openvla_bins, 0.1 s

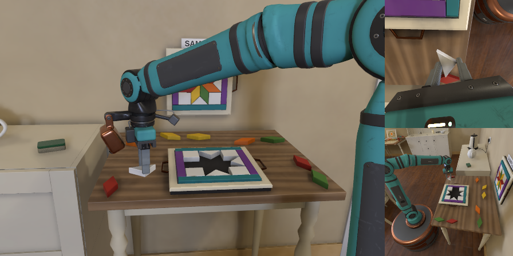R -133 105 795, -2 95 31, 34 30 -89, 37. Base. Camera 424, 1 -95 -31

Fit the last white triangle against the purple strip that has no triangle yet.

139 125 137 129 101 119 63 128 128 128
